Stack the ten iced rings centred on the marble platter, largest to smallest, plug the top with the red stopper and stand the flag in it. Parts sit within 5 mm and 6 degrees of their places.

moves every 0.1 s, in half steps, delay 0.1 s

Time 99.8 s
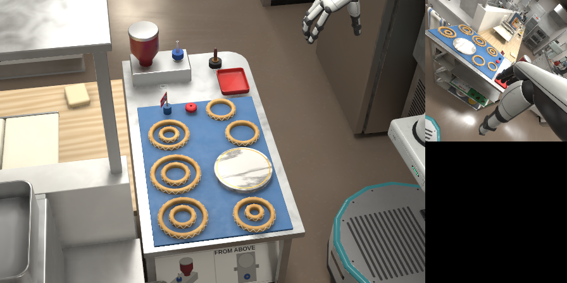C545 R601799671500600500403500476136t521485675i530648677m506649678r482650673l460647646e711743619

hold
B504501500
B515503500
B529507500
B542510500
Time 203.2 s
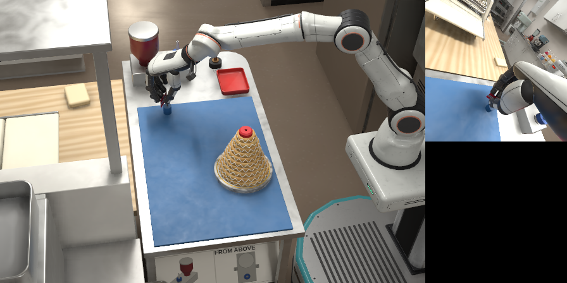C545 R463838638494600502405494531005t522552676i530581678m505578678r482577673l461579655e601759619

Rt500504500i500496500m500496500
R503498501t500504500i500496500
Rt500504500i500496500
Rt500501500i500501500r500498500l500499500
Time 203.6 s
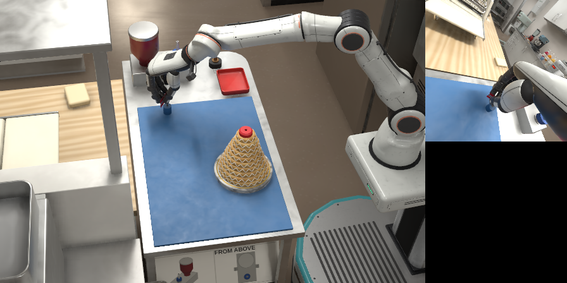C545 R463839638494600502405494531000t521556677i530577678m505575678r482575673l461576655e601759619

Rt501505498i500499499m500497499r500496500l500497500
Rt501509497i500496498m501496498
Rt501511496i499494498m501496498
hold
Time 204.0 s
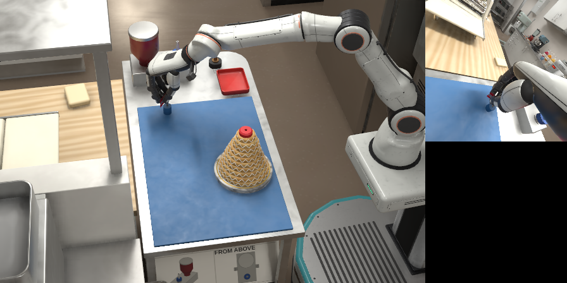C545 R463839638494600502405494531000t522557676i530577678m506574678r482571673l461573655e601759619

Ri499494498m500495498
hold
R502496499
R502488499
R502476499
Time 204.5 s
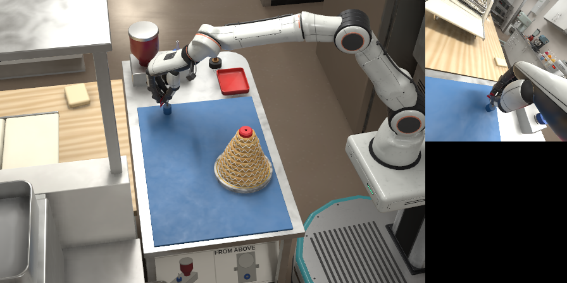C545 R463838638494600502405494531000t521557676i529576678m506573678r482571673l461573655e601759619

R502466499
R502460499
R502458499
R502464499
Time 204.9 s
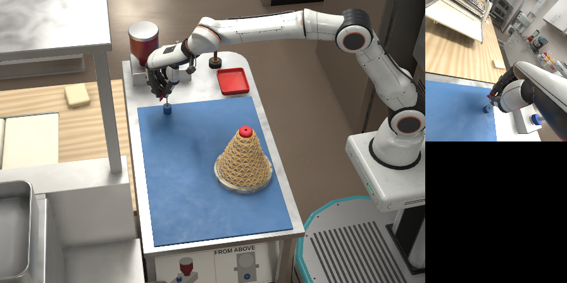C545 R463830638494600502405493531000t521557676i529576678m506573678r482571673l461573655e602758618

R502476499
hold
hold
hold
R509478492
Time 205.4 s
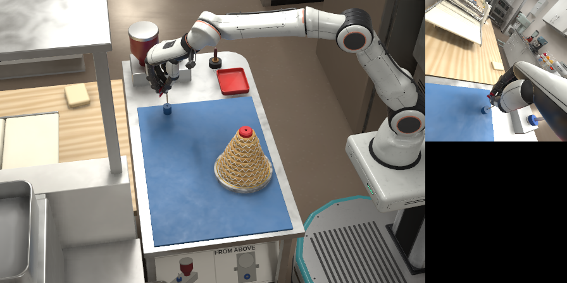C545 R463828637494600502405494531000t521557676i529576678m506573678r482571673l461573655e602758618

R520458482
R538442462501498502500
R554442446500492500500
R563442436500488500500
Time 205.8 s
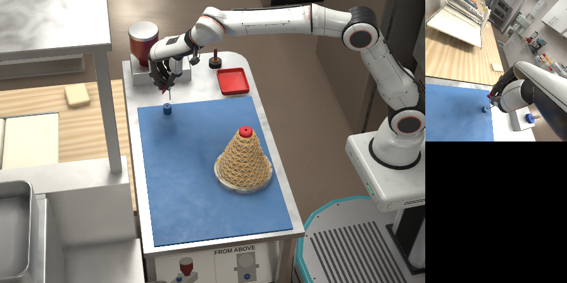C545 R468819631493600502405493530000t521557676i529576678m506573678r482571673l461573655e611752616

R567444432500484500500
R570448430500482500500
R572450429499482498500
R572452429499480498500
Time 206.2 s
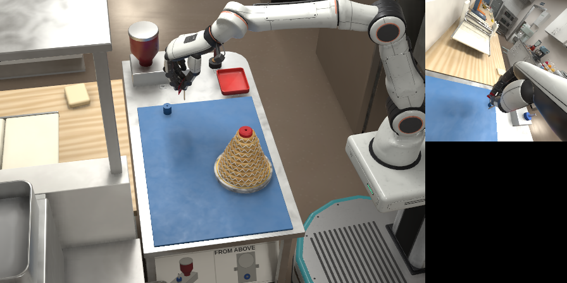C545 R483807617491600501402491519000t521557676i529576678m506573678r482571673l461573655e627745612

R571456427499478498500
R572458429499480498500
R574458428500480500500
R574458425498478501500
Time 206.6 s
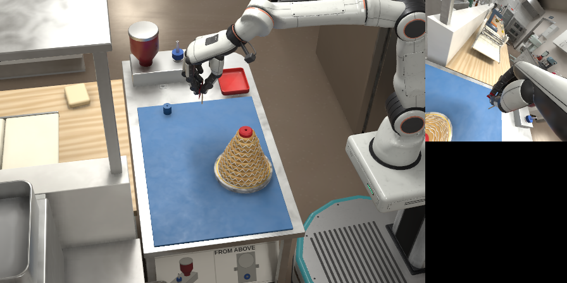C545 R498798601490600501401490504000t521557676i529576678m506573678r482571673l461573655e643741611

R573462426497480499500
R573466426499482498500
R572470424499484498500
R574474425499486498500
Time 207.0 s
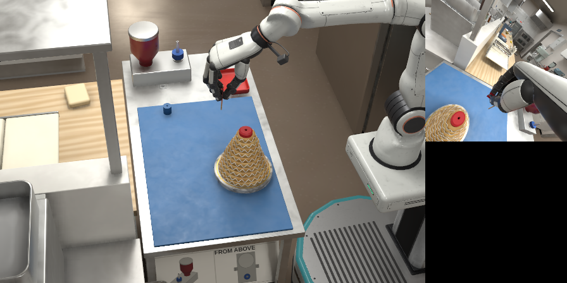C545 R514790585488599499401488490000t521557676i529576678m506573678r482571673l461573655e656740612

R568482431499490498500
R552498447498494497500
R536512463
R517514481
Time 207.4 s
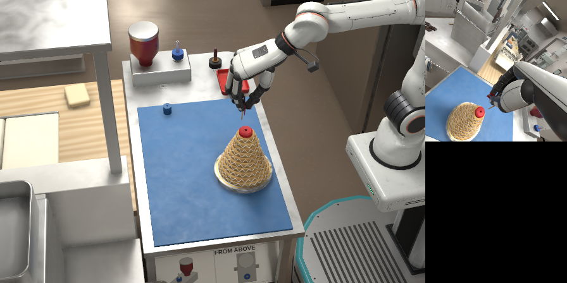C545 R527788571489599499402488484000t521557676i529576678m506573678r482571673l461573655e664741615

hold
R501500502
hold
hold
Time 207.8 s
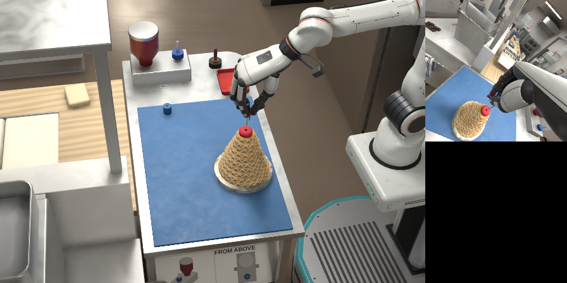C545 R528789570490599498402489484000t521557676i529576678m506573678r482571673l461573655e664741615

hold
R498500501
hold
R499500503
hold
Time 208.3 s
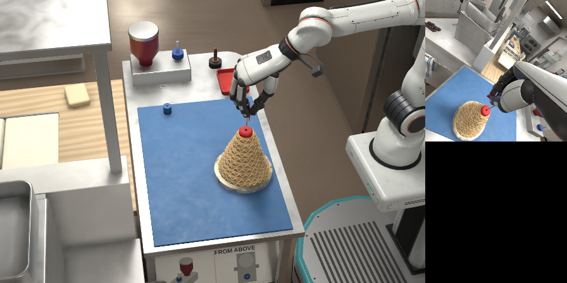C545 R528789570490599498402490484000t521557676i529576678m506573678r482571673l461573655e663741615

hold
hold
R503500501
R503504501
R500508500
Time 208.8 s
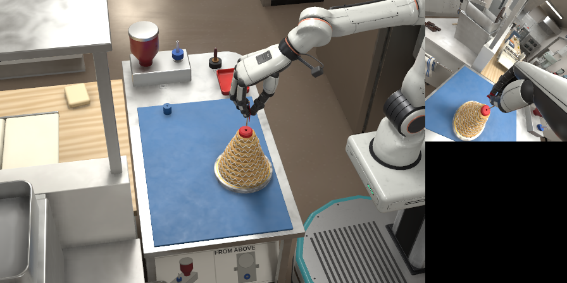C545 R528790570490599498402490484000t521557676i529576678m506573678r482571673l461573655e664741615

R500508500
R501508502t500510497
R503508501
R501510502
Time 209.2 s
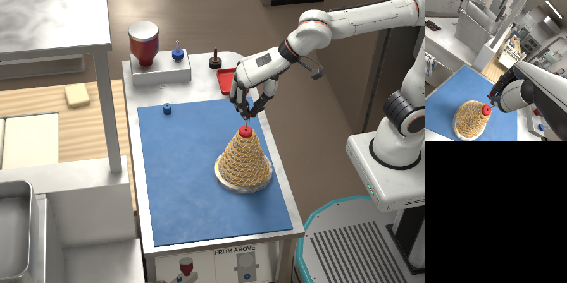C545 R528792570490599498402490484000t521557676i529576678m506573678r482571673l461573655e664741615

R501510502
R501510502
R501510502
R501510502
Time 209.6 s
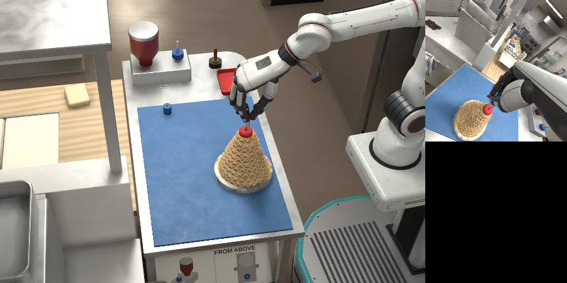C545 R528795570490599498402490484000t521557676i529576678m506573678r482571673l461573655e664741615

R501510502
R500508500
R498508501
R498510501
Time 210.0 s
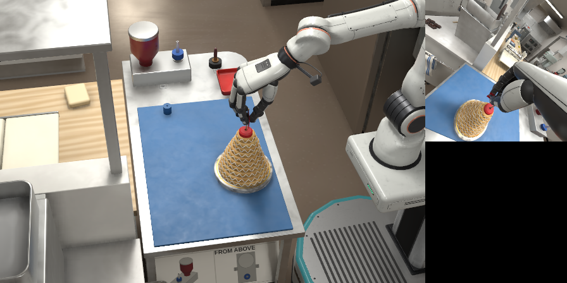C545 R528797570490599498402490484000t521557676i529576678m506573678r482571673l461573655e664741615

R498510501
R498508501
hold
hold
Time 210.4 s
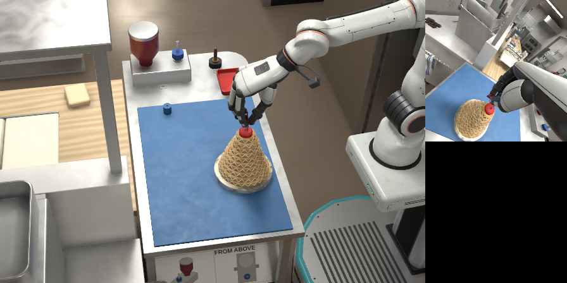C545 R527798570490599498402490484000t521557676i529576678m506573678r482571673l461573655e663741615

hold
Rt500505498i500497499m500498499
Rt500501500i500499500m500499500
Rt500499500i500501500m500501500r500501500l500501500
Rt500499500i500502500m500502500r500502500l500502500
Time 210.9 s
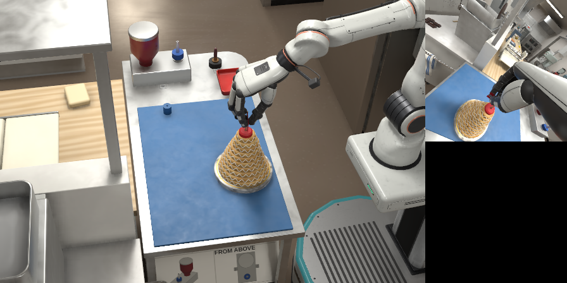C545 R527798570490599498402490484000t521556676i529577678m505574678r482571673l461574655e663741615

Rt500498500i500503500m500503500r500503500l500503500
Rt500497500i500503500m500503500r500504500l500504500
Rt500491500i500508500m500511500r500513500l500512500
Rt500489500i500511500m500512499r501512500l500516500
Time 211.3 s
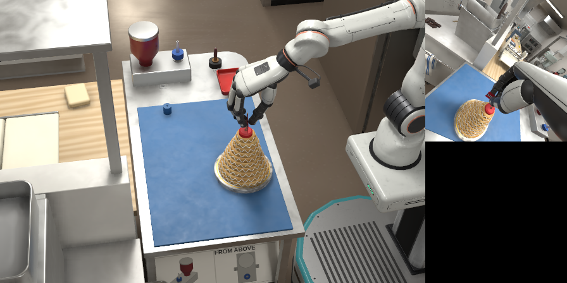C545 R527798570490599498402490484011t521550676i529584678m505582678r482580673l461583655e663741615

Ri500508500m500511500r501509499
Rm500506500r500508500l500508500
Ri500501500
hold
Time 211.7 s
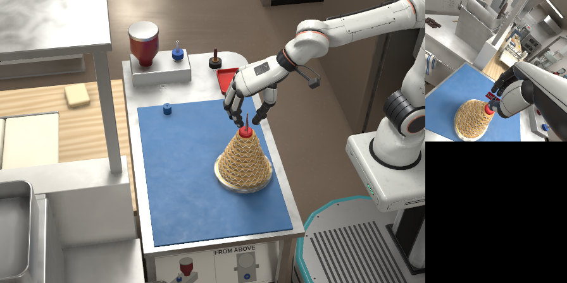C545 R527798570490599498402490484025t521543676i530590678m505590678r482590673l461594655e663741615

R501486502
R501466502
R505444501
R512428505
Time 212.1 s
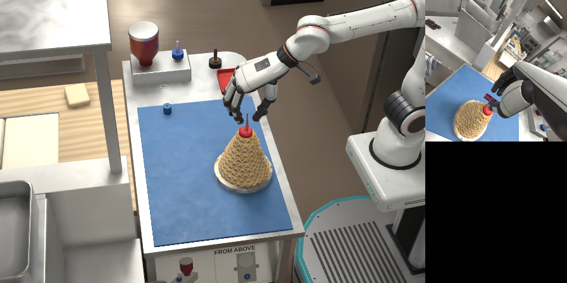C545 R528792570490599498402489484026t521543676i530590678m505590678r482591673l461594655e663741615

R532426512
R560442521
R575460526
R571472524
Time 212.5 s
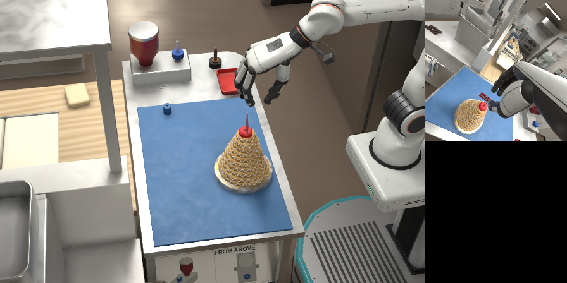C545 R539779573489599498402489484026t521543676i530590678m505590678r482591673l461594655e673742618

R551482517
R523494508
hold
hold
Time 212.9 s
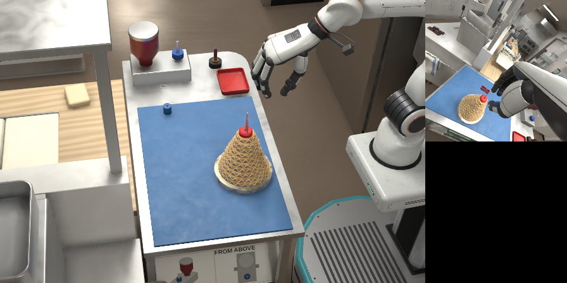C545 R545777575489599498402489484026t521543676i530590678m505590678r482591673l461594655e678744620

hold
hold
hold
hold
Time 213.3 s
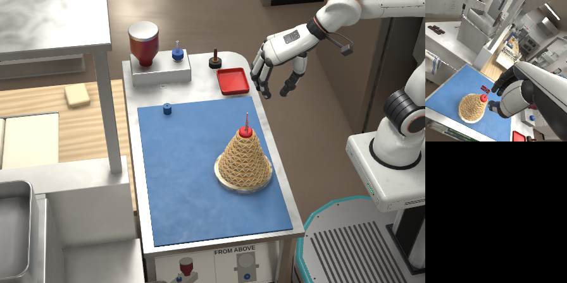C545 R545777575490599498402490484026t521543676i530590678m505590678r482591673l461594655e678744620

hold
hold
hold
hold
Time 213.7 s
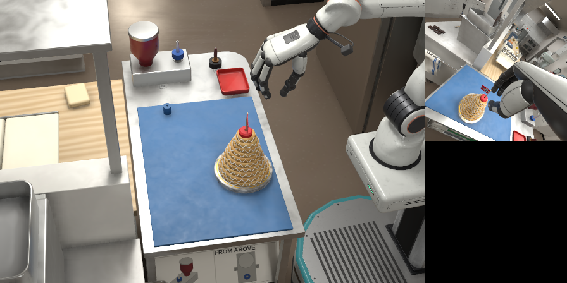C545 R545777575490599498402490484026t521543676i530590678m505590678r482591673l461594655e678744620

hold
hold
hold
hold
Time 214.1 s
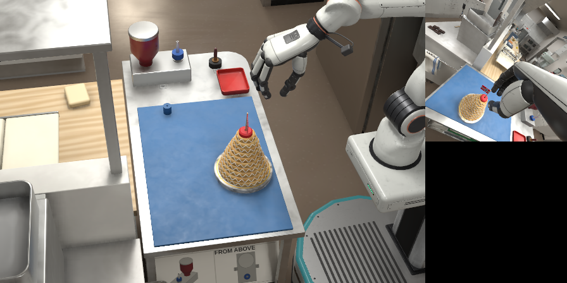C545 R545777575490599498402490484026t521543676i530590678m505590678r482591673l461594655e678744620

done
